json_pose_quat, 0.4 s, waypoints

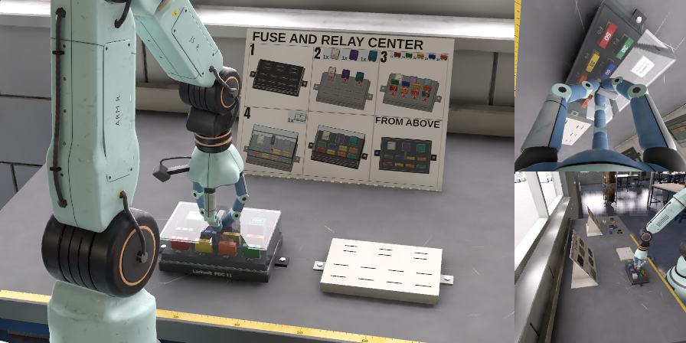R 272 -35 81, 5 1 -100, 99 14 5, 7, tips 0 -10 145, 10 6 146, -11 6 145. Base. Camera -871 -538 844, 82 31 -47, 34 -94 -3
{"arm": {"position": [0.272, -0.035, 0.081], "rotation": [0.014, 0.656, 0.754, 0.022], "gripper": 0.007, "thumb": [0.000, -0.010, 0.145], "index": [0.010, 0.006, 0.146], "middle": [-0.011, 0.006, 0.145]}, "base": [0.000, 0.000, 0.000]}

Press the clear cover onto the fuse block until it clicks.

{"arm": {"position": [0.272, -0.035, 0.074], "rotation": [0.013, 0.657, 0.754, 0.021], "gripper": 0.011, "thumb": [0.000, 0.006, 0.135], "index": [-0.013, -0.007, 0.129], "middle": [0.011, -0.007, 0.130]}}
